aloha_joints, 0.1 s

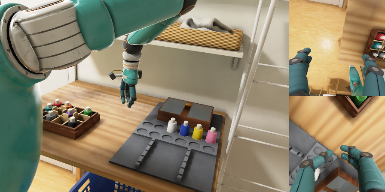R joints 115 61 -120 98 106 -50 10, 506 -222 112, 6 4 -100, 76 65 7, 19, tips 0 -19 145, 12 17 146, -12 17 146. L joints 118 86 -110 110 -75 71 -48, 441 327 209, 0 0 -100, 0 -100 0, 126, tips 0 75 145, 12 -74 147, -12 -74 147. Torso joints 459. Base. Camera -318 -494 498, 90 22 -38, 27 -96 8
[2.067, 1.500, -1.922, 1.928, -1.308, 1.237, -0.839, 1.00, 0.000, 0.075, 0.145, 0.012, -0.074, 0.147, -0.012, -0.074, 0.147, 2.015, 1.058, -2.103, 1.717, 1.855, -0.865, 0.174, 0.15, 0.000, -0.019, 0.145, 0.012, 0.017, 0.146, -0.012, 0.017, 0.146, 0.459, 0.000, 0.000, 0.000]

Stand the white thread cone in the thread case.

[2.070, 1.502, -1.921, 1.930, -1.308, 1.239, -0.838, 1.00, 0.000, 0.075, 0.145, 0.012, -0.074, 0.147, -0.012, -0.074, 0.147, 1.990, 1.154, -2.113, 1.671, 1.892, -0.898, 0.015, 0.15, 0.000, -0.018, 0.145, 0.012, 0.017, 0.146, -0.012, 0.017, 0.146, 0.459, 0.000, 0.000, 0.000]
